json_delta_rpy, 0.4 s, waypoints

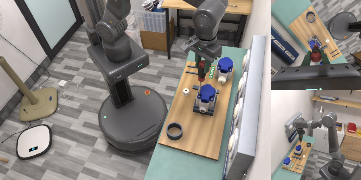R 552 140 1094, 0 0 -100, -99 -11 0, 31. Base. Camera 1000 -320 1750, -60 23 -77, 52 84 -15

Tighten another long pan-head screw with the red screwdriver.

{"arm": {"position": {"x": -1.1, "y": 0.3, "z": 0.1}, "rotation": {"roll": 0.0, "pitch": 0.1, "yaw": 49.6}, "grip": 0.00}, "base": {"forward": -0.1, "left": 0.0, "turn_left": 0.0}}
